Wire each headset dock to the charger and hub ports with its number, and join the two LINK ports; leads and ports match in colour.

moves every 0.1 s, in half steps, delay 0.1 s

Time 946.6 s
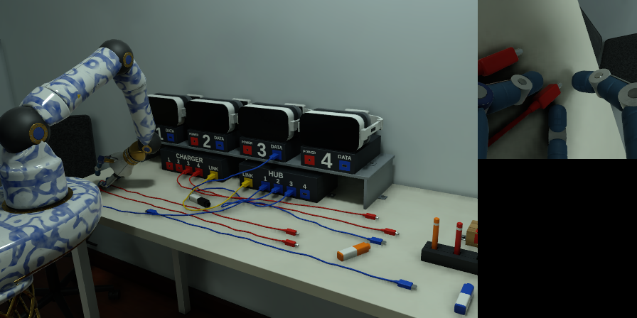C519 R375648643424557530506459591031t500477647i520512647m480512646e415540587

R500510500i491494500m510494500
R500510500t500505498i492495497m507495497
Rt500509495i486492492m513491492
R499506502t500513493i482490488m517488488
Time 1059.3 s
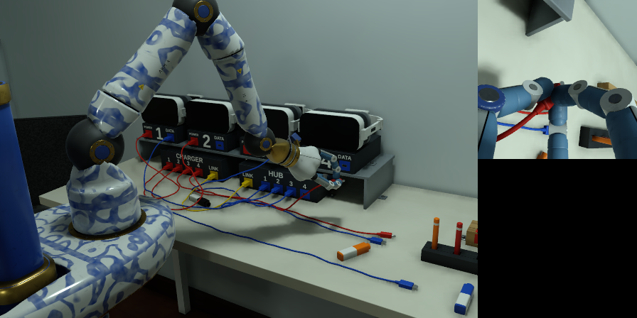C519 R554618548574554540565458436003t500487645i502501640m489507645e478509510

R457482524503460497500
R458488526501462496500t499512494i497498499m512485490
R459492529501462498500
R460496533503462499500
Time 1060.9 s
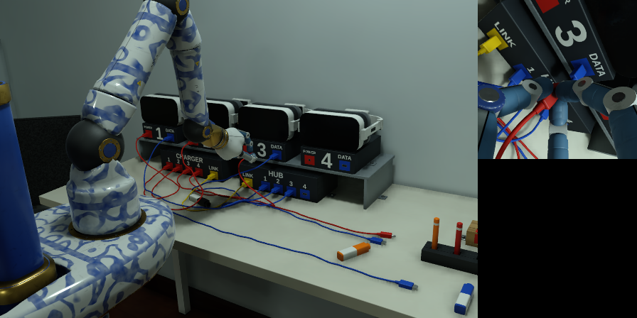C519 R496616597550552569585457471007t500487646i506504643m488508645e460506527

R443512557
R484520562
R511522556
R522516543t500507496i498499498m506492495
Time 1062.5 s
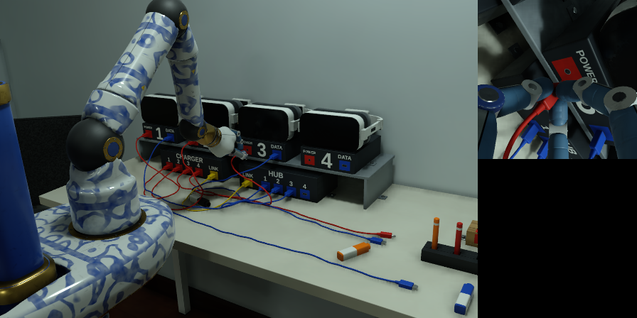C519 R494620617546552572587457475007t500487645i507504642m488508646e461514536

R507500511500496500500
R507500511500494500500
R506498508
R504498506
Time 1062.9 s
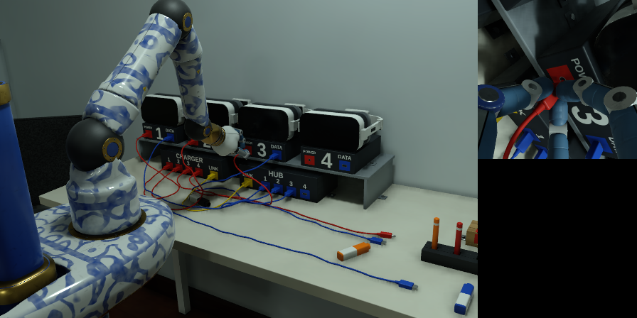C519 R496620619544552574588457478008t500487645i507504642m488508646e463515536

R502500507
R504500508
R506500506t500506497i498499499m506492496
R508500507t500507497i497498499m507492495
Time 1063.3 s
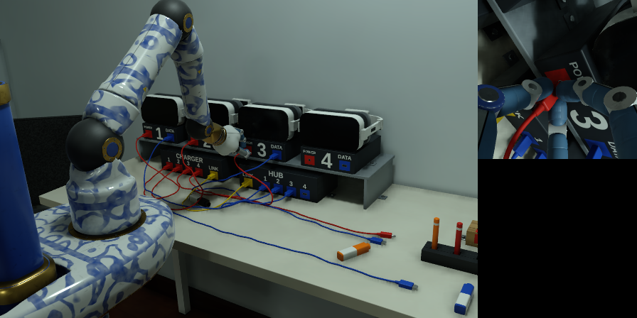C519 R496620620544552574588457478007t500487645i507504642m488507645e463515536

R508502509t500508496i495497497m509491494
R508502509t499509495i494497497m510490493
Rt499511494i494497496m511489492
Rt499512493i494497496m512488491
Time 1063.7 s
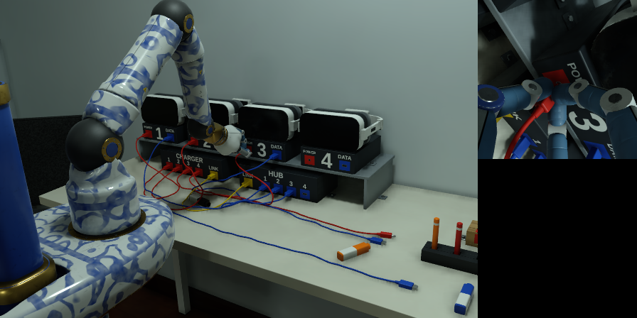C519 R497620620544552574588457478004t500487645i503501640m488506645e463515536

Rt499512494m512488492
Rt499512494
Rt499512494i494497496m513488492
Rt499516491i490494492m517486487
R506502508t499516491i489494492m518485487
R507502511t499516491
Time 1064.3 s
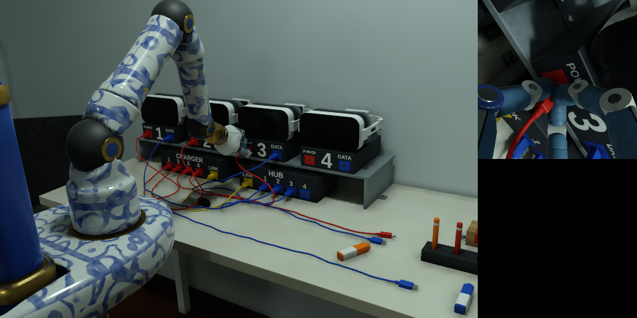C519 R497620620544552574588457478003t500488644i502501640m488506644e463516536

R509504511
R509504511
hold
hold
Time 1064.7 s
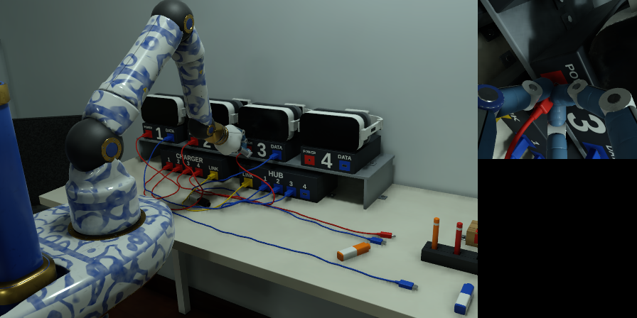C519 R498620621544552574588457478003t500487644i502500640m488506644e463516537

hold
R510506509
R509506511
R507506511t499516491i490494492m518487488
R506506513
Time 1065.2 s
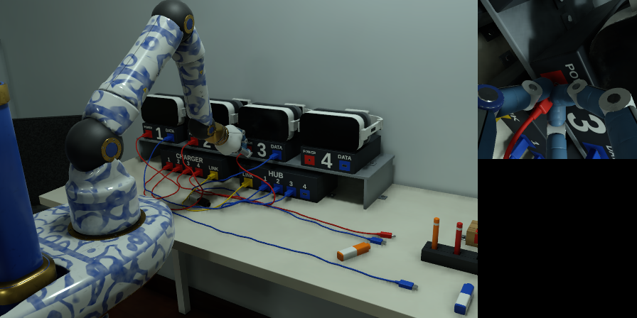C519 R498620621544552574588457478003t500487645i502500639m488505644e464516537

R506504513
hold
R507502511
R504502506
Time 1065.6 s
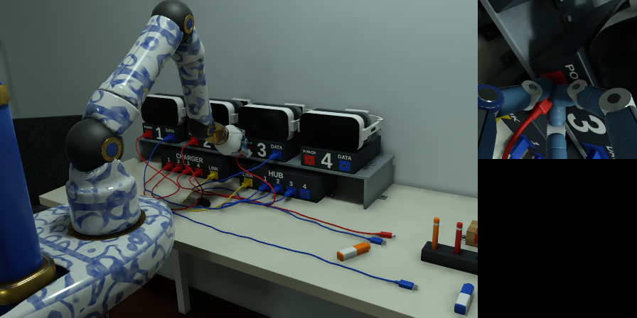C519 R498620621544552574588457478003t500487645i502500639m488505644e463516537

R501504503t499513494i493495495m514490492
R501504503t500504498i498498498m505496498
Rt500499500i501500500m499500500
Rt500499500i501501500
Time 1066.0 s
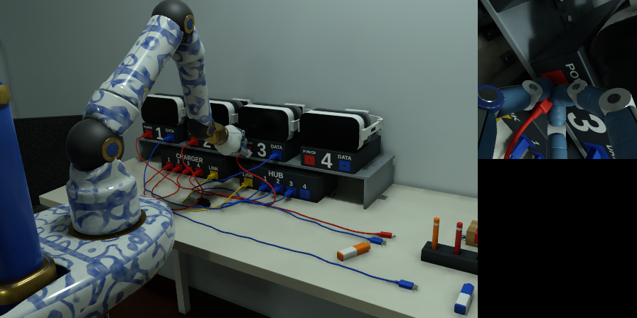C519 R497620621544552574588457478004t500487645i502500639m488506645e463516537

Rt500499500i502501501m499500500
hold
Ri501501500
R499500497t500500499m500499499
